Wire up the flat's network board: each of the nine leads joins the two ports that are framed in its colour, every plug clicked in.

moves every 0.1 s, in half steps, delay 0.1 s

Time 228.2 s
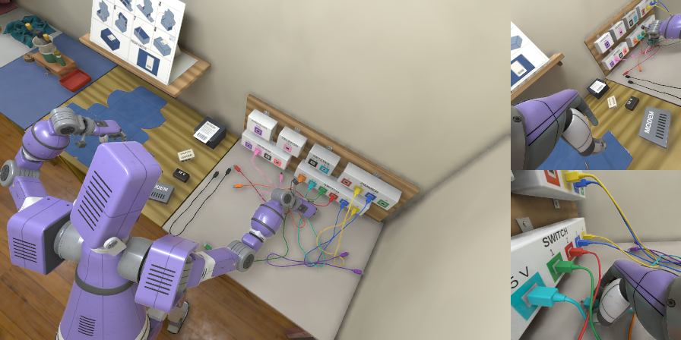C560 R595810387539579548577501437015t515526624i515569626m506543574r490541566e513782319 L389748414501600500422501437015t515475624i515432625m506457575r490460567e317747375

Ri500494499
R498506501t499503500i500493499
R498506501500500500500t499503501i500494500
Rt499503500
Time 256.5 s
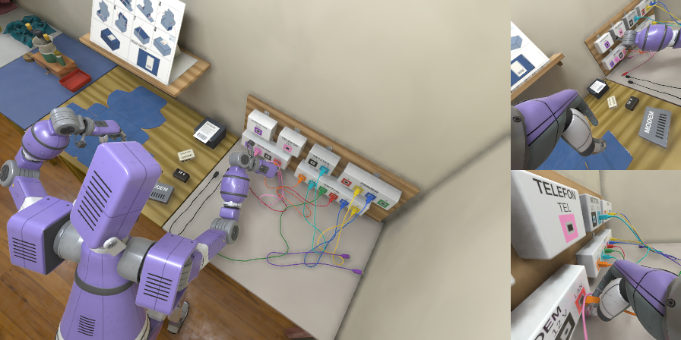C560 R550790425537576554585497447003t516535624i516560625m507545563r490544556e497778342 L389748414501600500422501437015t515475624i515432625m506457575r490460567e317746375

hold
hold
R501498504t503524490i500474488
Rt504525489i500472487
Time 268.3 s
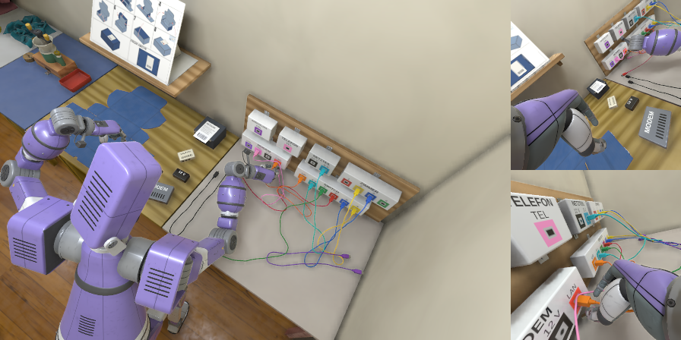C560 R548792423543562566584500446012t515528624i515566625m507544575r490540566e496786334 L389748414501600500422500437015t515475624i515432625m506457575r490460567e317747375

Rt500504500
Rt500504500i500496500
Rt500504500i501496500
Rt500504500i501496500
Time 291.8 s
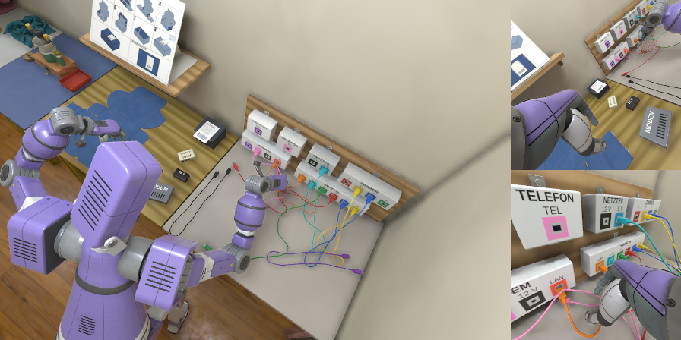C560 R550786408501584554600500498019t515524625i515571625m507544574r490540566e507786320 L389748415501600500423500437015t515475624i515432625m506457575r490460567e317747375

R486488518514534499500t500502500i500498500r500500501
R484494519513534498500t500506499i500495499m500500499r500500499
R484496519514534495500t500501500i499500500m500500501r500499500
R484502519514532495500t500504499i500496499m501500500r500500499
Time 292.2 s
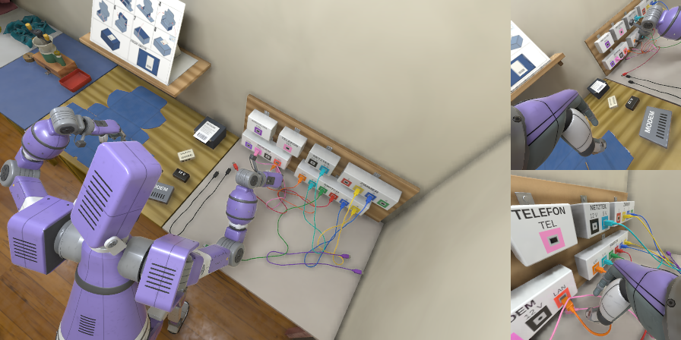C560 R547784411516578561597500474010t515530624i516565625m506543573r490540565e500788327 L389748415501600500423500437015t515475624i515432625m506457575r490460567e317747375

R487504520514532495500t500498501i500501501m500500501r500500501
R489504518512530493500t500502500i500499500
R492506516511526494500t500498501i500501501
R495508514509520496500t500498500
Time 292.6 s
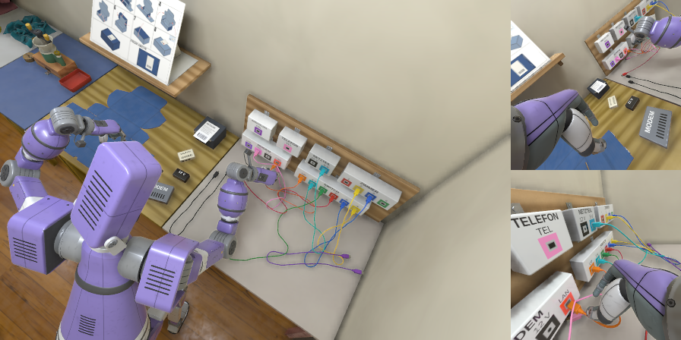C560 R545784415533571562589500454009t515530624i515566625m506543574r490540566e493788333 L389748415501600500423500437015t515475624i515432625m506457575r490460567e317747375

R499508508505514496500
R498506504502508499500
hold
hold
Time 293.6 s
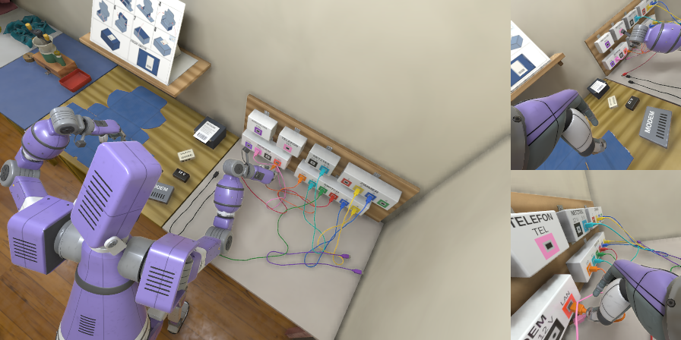C560 R546785417539569561584500446012t515528624i516566626m506543574r490540566e492787335 L389748415501600500423501437015t515475624i515432625m506457575r490460567e317747375

R501506504503500498500
R503514508505500496500
R504518512505500496500
R506518511505500496500
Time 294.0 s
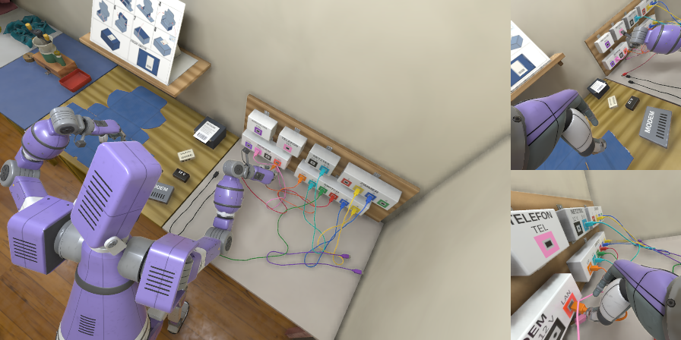C560 R546787418541566563584500446012t515528624i516566626m506543574r490540566e491788335 L389748415501600500423501437015t515475624i515432625m506457575r490460567e317747375

R504516512505500496500
R504518509506500498500
R504516512506500498500e505500496
R504516509505500496500
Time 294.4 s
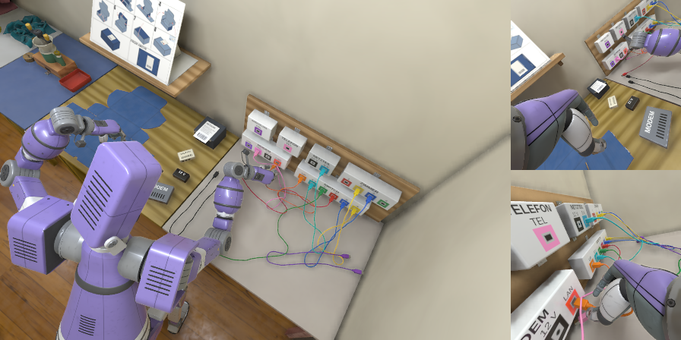C560 R547791421542563565584500446012t515528624i516566626m506543574r490540566e491788334 L389748415501600500423501437015t515475624i515432625m506457575r490460567e317747375

R505508506
R501504502
hold
hold
hold
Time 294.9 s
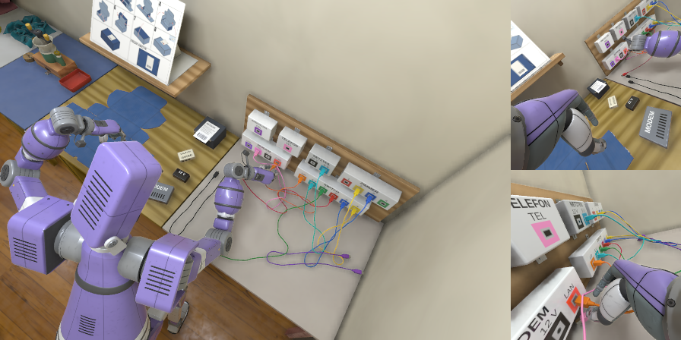C560 R548792421543562566584500446012t515528624i516566626m506543574r490540566e491788334 L389748415501600500423501437015t515475624i515432625m506457575r490460567e317747375

R497502502
R495502506t500503500i500496500
Rt500506500i500494500
R498500501i500493500
Rt500505500i500493500
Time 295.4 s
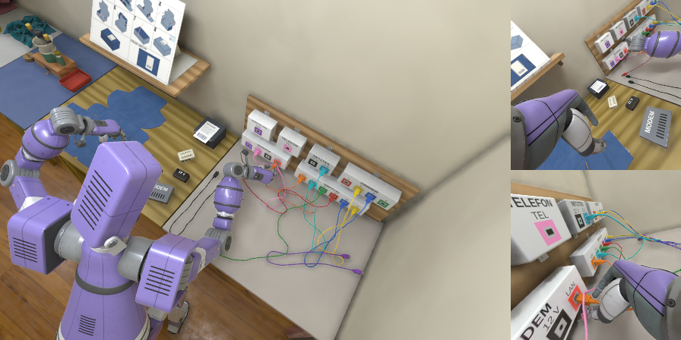C560 R547792422543562566584500446005t515532624i516561626m506543574r490540566e491788335 L389748415501600500423501437015t515475624i515432625m506457575r490460567e317747375

Rt500504500i501493500
Rt500504500i501493500
Rt500505500i501493499
Rt500503500i500497499
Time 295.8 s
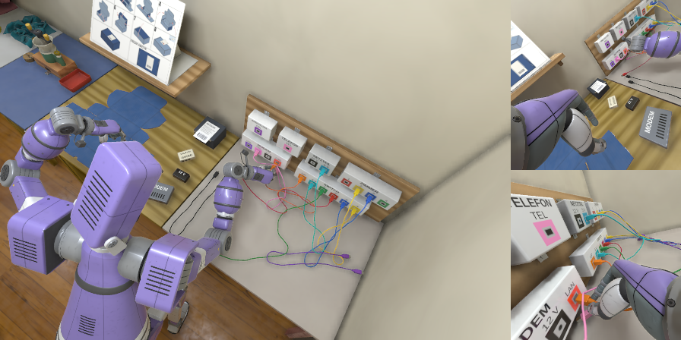C560 R547792422543562566584500446000t515536625i516556627m506543574r490540566e491788334 L389748415501600500423501437015t515475624i515432625m506457575r490460567e317747375

Rt501510496i502486495m500500499r500500499
Rt502522491i505474489m500500497r500500497
Rt503530486i506468484
Ri506469484m500500497r500500497
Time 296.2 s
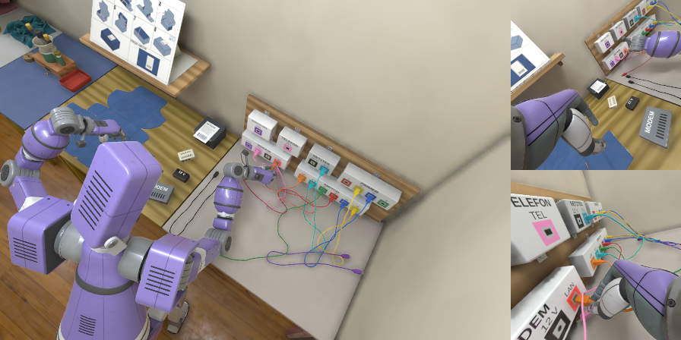C560 R547792422543562566584500446000t515536625i516553626m506543572r490540564e491788334 L389748415501600500423500437015t515475624i515432625m506457575r490460567e317747375

Rm500500497r500500497
Rt503524489i505474486m500500497
Rm500500497r500500497
R501496502m500500497
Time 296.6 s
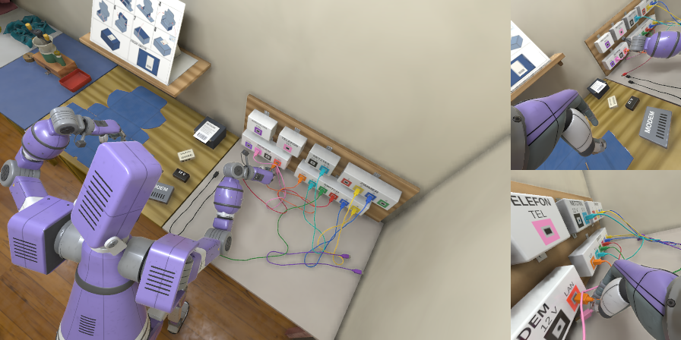C560 R547792422543562566584500446000t513543623i517549625m506544568r490540560e491788334 L389748415501600500423501437015t515475624i515432625m506457575r490460567e317747375

R504494502i505473485m500500497r500501497
R505494504t506524489m500500497
R506492508r500501498
R507492512m500501498r500501499
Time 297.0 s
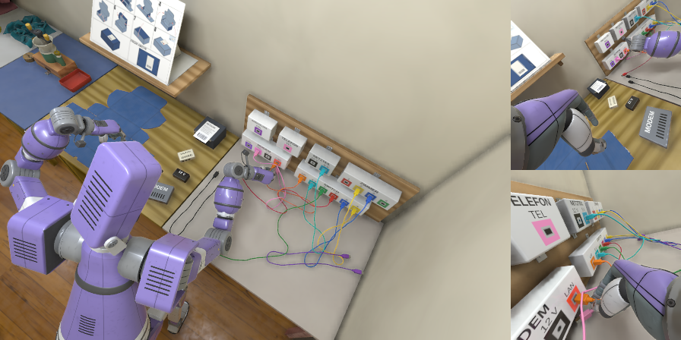C560 R547792422542562566584500446000t511543622i517549625m506544564r490541557e491788335 L389748415501600500423501437015t515475624i515432625m506457575r490460567e317747375

R506492515r500501499
R507494520m500501499r500501499
R508494521r500501499
R508492521
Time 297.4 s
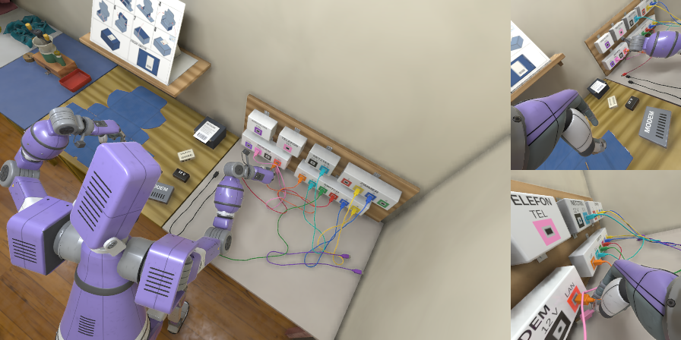C560 R548792422543563565584500445000t510543622i517548625m506545563r490543556e491787336 L389748414501600500423501437015t515475624i515432625m506457575r490460567e317747375

hold
R508494521
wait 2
R512498519
R514500515
R514500515
hold
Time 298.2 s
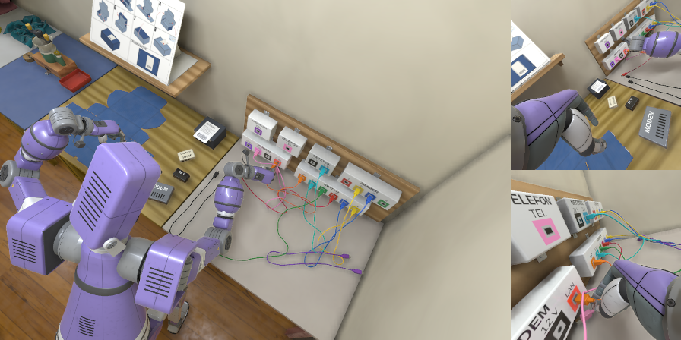C560 R548792422543562565584500445000t510543622i517548624m506545563r490543556e491788335 L389748414501600500423501437015t515475624i515432625m506457575r490460567e317747375

hold
hold
hold
hold
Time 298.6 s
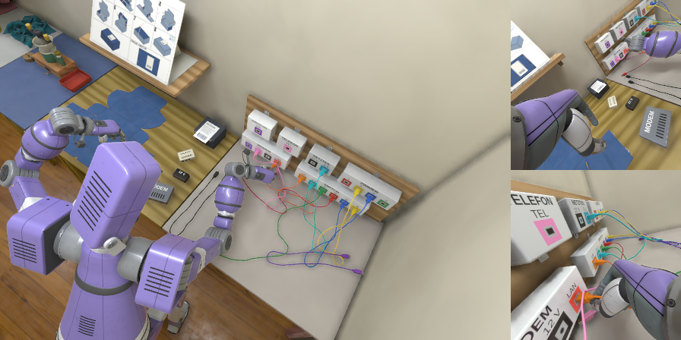C560 R549793424542562566584500446000t509544622i518547624m506545563r490543556e492787336 L389748415501600500423500437015t515475624i515432625m506457575r490460567e317747375

hold
hold
Ri504478487
Rt509515493i503485491
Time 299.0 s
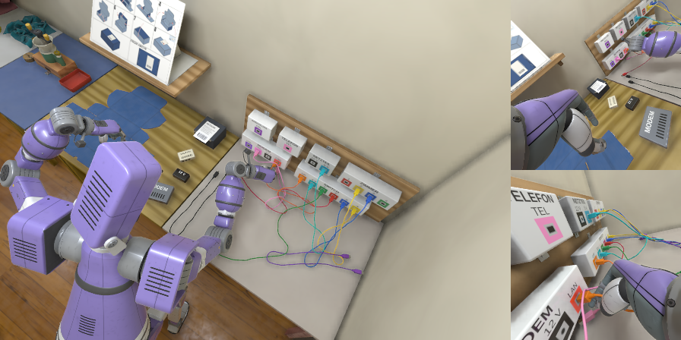C560 R549793424542562566584500446000t509551619i519538620m506545562r490543556e492787336 L389748415501600500423500437015t515475624i515432625m506457575r490460567e317747375

hold
R500500500500500500500t508516493i503484490
Rt509516493
hold
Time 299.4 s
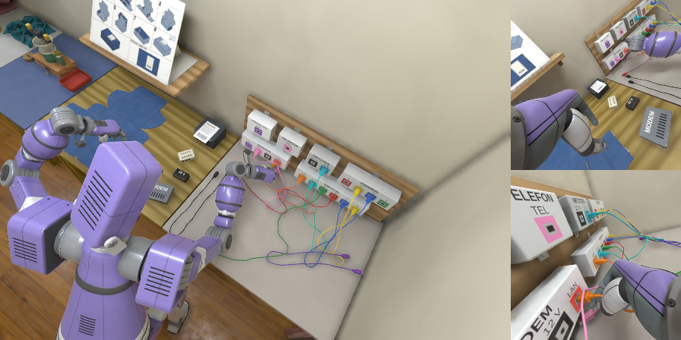C560 R549793424542562566584500446000t509551619i519538621m506545563r490543556e492787336 L389748415501600500423501437015t515475624i515432625m506457575r490460567e317747375

hold
R500500500
hold
hold
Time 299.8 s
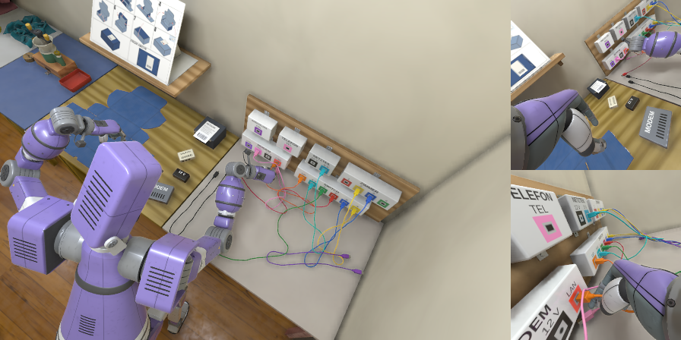C560 R549794423542562566584500446000t509551620i519538621m506545563r490543556e491787336 L389748415501600500423501437015t515475624i515432625m506457575r490460567e317747375

hold
hold
R501496502t508511495i502489493m500500501r500500501
R501492504t507496501i499506501m500499505r500499505
R502492506t506481504i496523504m500500508r500497507
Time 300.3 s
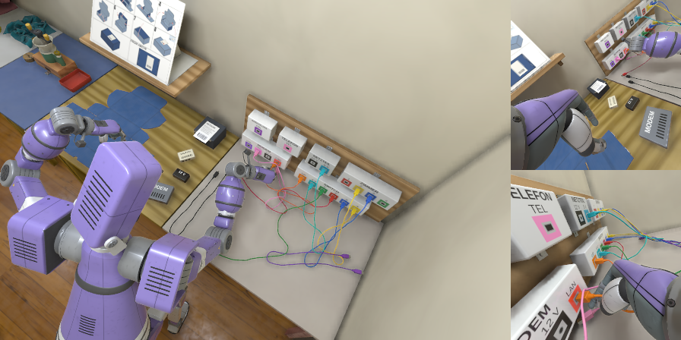C560 R549793423542562566584500446000t509551620i519538620m506545563r490543556e491787336 L389748415501600500423500437015t515475624i515432625m506457575r490460567e317747375

Rt506478505i496527505m500499509r500499506
R501500502500500500500i496528506m500500508r500499505
Rt507485504i496525505m500499507r500500504
Ri499506501m500500505
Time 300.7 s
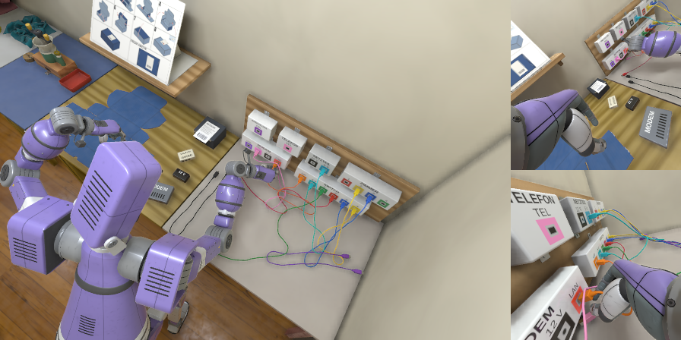C560 R549792424543562566584500446009t514531624i515565625m506544573r490541564e492787336 L389748415501600500423501437015t515475624i515432625m506457575r490460567e317747375

Ri500499500r500500501
R498502497
R494500492
R493500488
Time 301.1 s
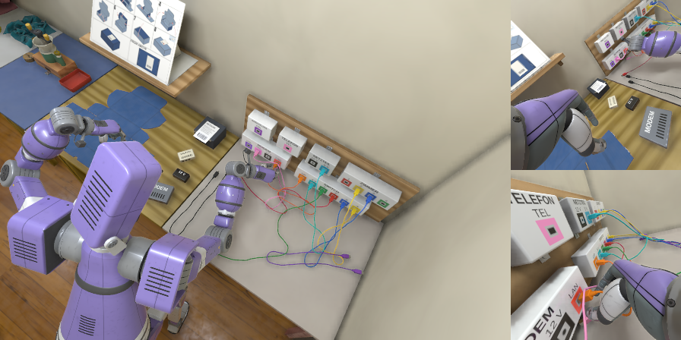C560 R549792423543562566584500446012t515528625i515567625m506544576r490541566e491787336 L389748415501600500423501437015t515475624i515432625m506457575r490460567e317747375

R492500486i500499500m499500500
R494500489
R498500497m500500499
Rm500500498
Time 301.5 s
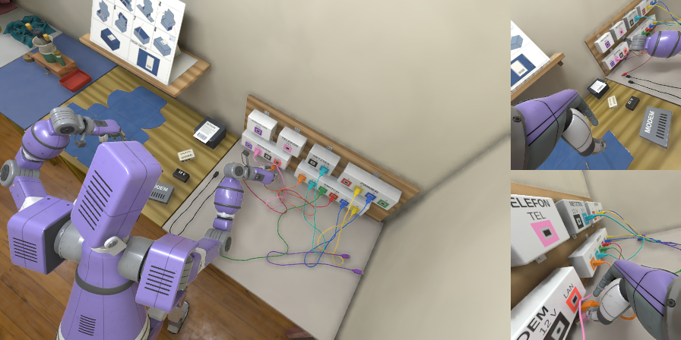C560 R548792421543562566584500446012t515528625i515566625m506544577r490541566e491789334 L389748415501600500423501437015t515475624i515432625m506457575r490460567e317747375

hold
hold
hold
hold
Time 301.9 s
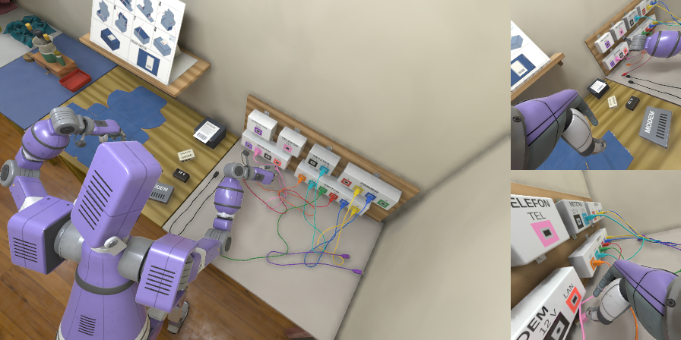C560 R548792421543562566584500446012t515528625i515566625m506544575r490541566e491789334 L389748415501600500423501437015t515475624i515432625m506457575r490460567e317747375

hold
hold
hold
hold
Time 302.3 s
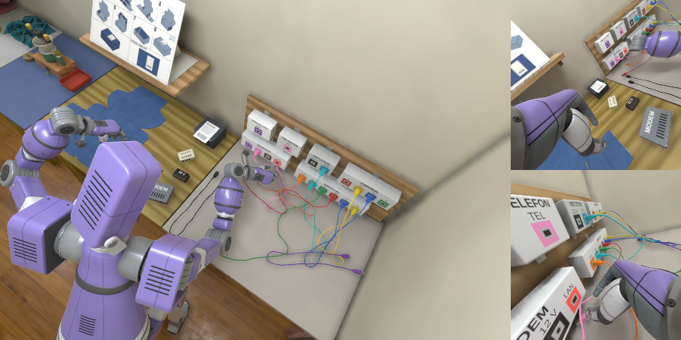C560 R548792421543562566584500446012t515528625i515566625m506544575r490541566e491789334 L389748415501600500423501437015t515475624i515432625m506457575r490460567e317747375

Rt500503500i500497500
Rt500506500i500495500
Ri500495500
Rt500505500i501495500
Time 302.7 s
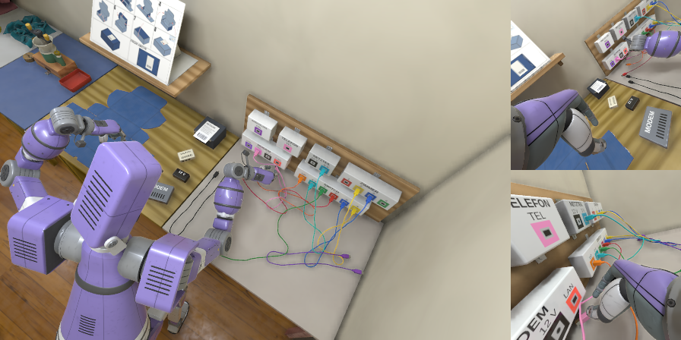C560 R548792421543562566584500446005t515533625i515562626m506543575r490541566e491789334 L389748415501600500423501437015t515475624i515432625m506457575r490460567e317747375

Rt500505500i501495500
Rt500505500i501495500
Rt500505500i500495500
Rt500505500i500495500
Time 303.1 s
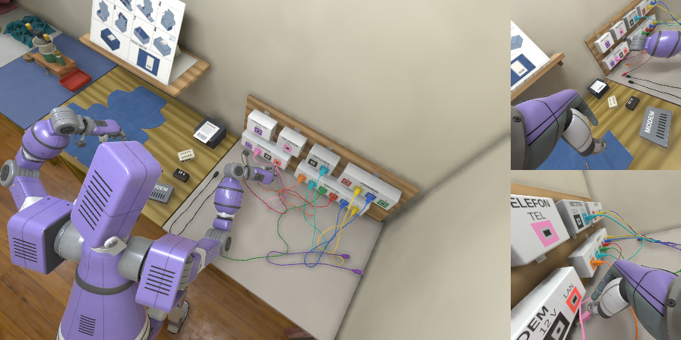C560 R548792421543562566584500446000t515538625i516556626m506543575r490541566e491789334 L389748415501600500423501437015t515475624i515432625m506457575r490460567e317747375

Rt500503500
Rt500509497i501491497m500500499r500500499
Rt501519492i503481492m501500497r500500497
Rt502520491i504480491
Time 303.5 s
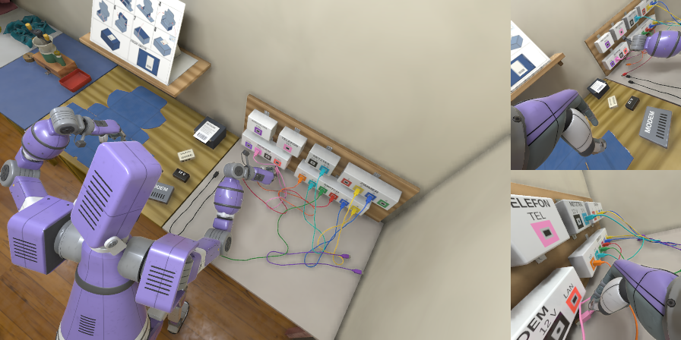C560 R548792421543562566584500446000t515542624i518552626m506544573r490541565e491789334 L389748415501600500423501437015t515475624i515432625m506457575r490460567e317747375

Rt501510497i501489496m500500497r500500497
R500498500t500502499i498497499m500500497r500500497
Rm500500497r500500497
R501496504m500500497r500501497
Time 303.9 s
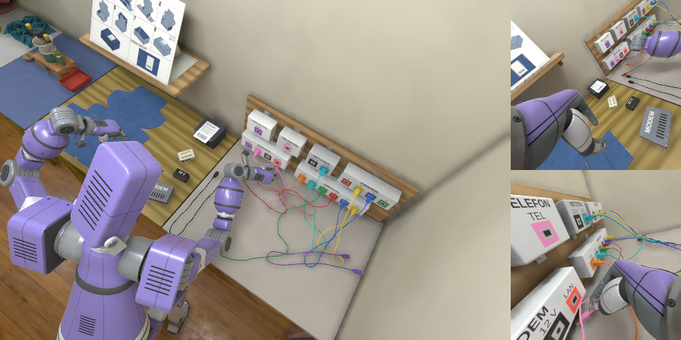C560 R548792421543562566584500446000t514542624i518553626m506544570r490541561e491789334 L389748415501600500423501437015t515475624i515432625m506457575r490460567e317747375

R503498508t500503499r500501499
R503498510
R503500510r500500501
R503500510i500497499
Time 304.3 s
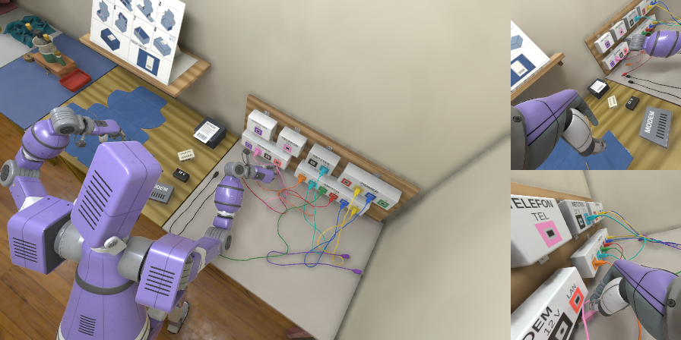C560 R548791423543562566584500446000t514541624i517552626m506544568r490542560e491787336 L389748415501600500423501437015t515475624i515432625m506457575r490460567e317747375

R503500510
hold
R500500503
hold
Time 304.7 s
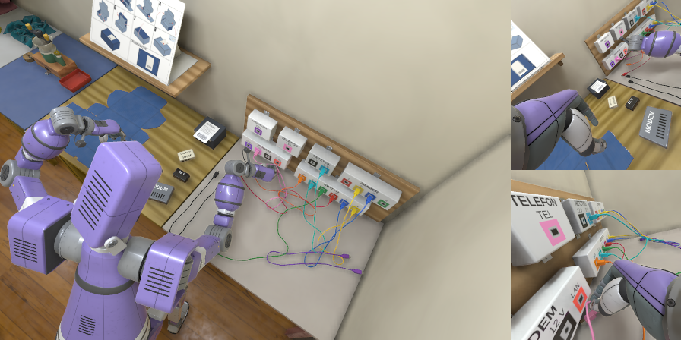C560 R548791424543562566584500446000t514541624i517553626m506544568r490542560e491787337 L389748415501600500423501437015t515475624i515432625m506457575r490460567e317747375

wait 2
R493500490t501501499i501499499m500500501r500500501
R482500479t501493500i500506501m500500503r500499503
R467504470497498502500t500485500i498514500m500500506r500499505
R456506468495498504500t500484500i498516500r500499505
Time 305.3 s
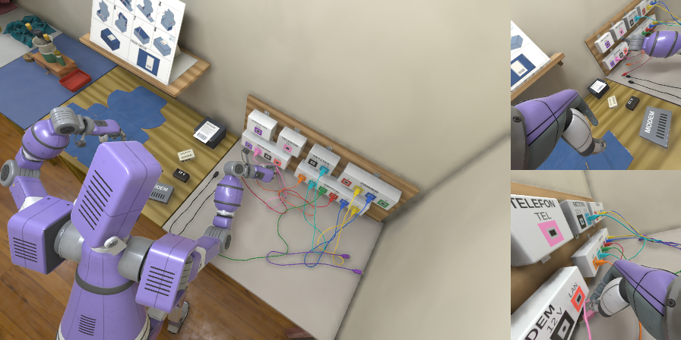C560 R546791422542562566584500446000t515538624i517556626m506543570r490541562e490789334 L389748415501600500423500437015t515475624i515432625m506457575r490460567e317747375

R448512474492496506500e493516478
R445518486486494508500i499505500m500500501r500500501e506506485
R451526502483492510500t500499500e506498501
R459534518483492510500e492494516
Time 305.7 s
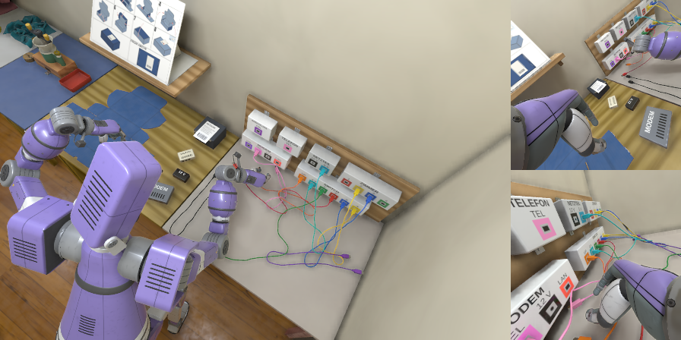C560 R535794417537569563586500449017t515524624i515569626m506544574r490540566e489791331 L389748415501600500423500437015t515475624i515432625m506457575r490460567e317747375

R473540530483490510500
R484544539482490509500
R499542536488494507500e506480528
R506538531e516480521
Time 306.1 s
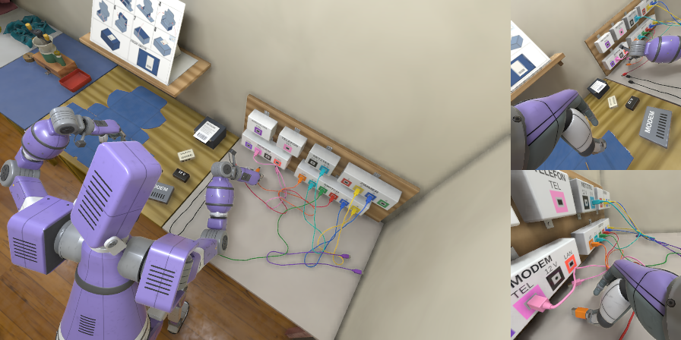C560 R530803423528578555589500455017t515524624i515569626m506543574r490540566e488788337 L389748415501600500423501437015t515475624i515432625m506457575r490460567e317747375

R510528523e512484513
R509520516
R510510507
R512502499
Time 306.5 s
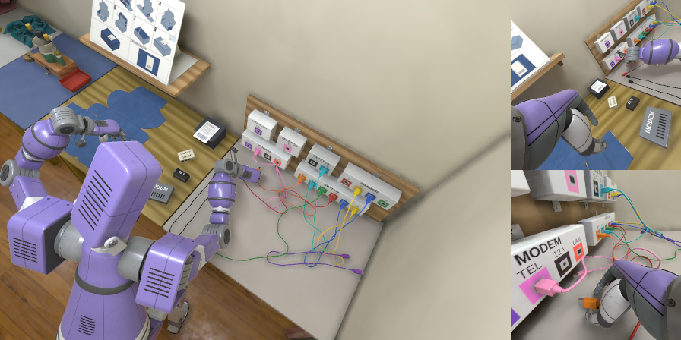C560 R531808427528579555589500455017t515524624i515569626m506543574r490540566e489786339 L389748415501600500423501437015t515475624i515432625m506457575r490460567e317747375

R512498493
R514496492
R512496493
R511496494e499504498
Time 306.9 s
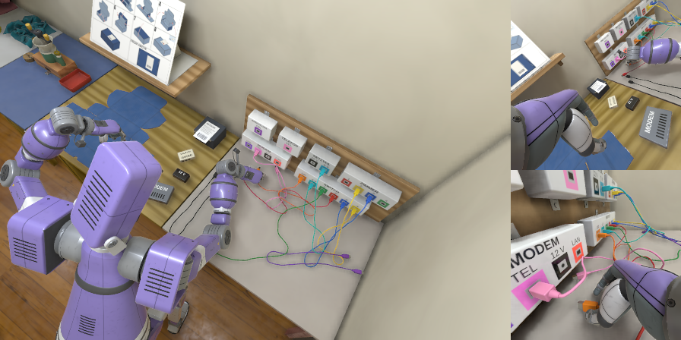C560 R534808427528579555589500455017t515524624i515569626m506543574r490540566e491786338 L389748415501600500423501437015t515475624i515432625m506457575r490460567e317747375

hold
R503500498
hold
hold
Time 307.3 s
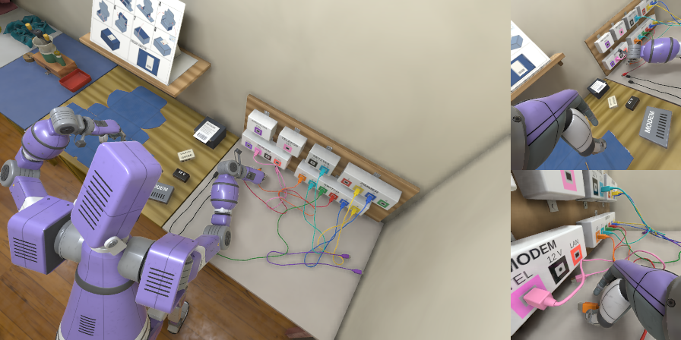C560 R535808426528579555589500455017t515524624i515569626m506543574r490540566e490786338 L389748415501600500423501437015t515475624i515432625m506457575r490460567e317747375

hold
R504500499
R509500496
R512498493
